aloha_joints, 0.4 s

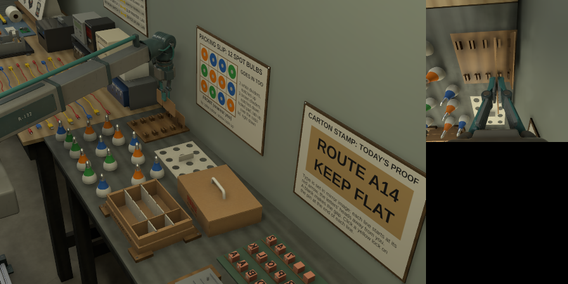R joints -18 95 178 167 0 -95 -72, 816 242 956, 0 0 -100, 100 -1 0, 2. Torso joints 627. Base. Camera -1 -1416 1868, 46 72 -52, 85 -52 2
[-0.306, 1.654, 0.178, 0.167, -0.002, -1.652, -1.250, 0.02, 0.627, 0.000, 0.000, 0.000]

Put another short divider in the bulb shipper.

[-0.210, 1.696, 0.140, 0.130, 0.000, -1.697, -1.094, 0.00, 0.627, 0.000, 0.000, 0.000]
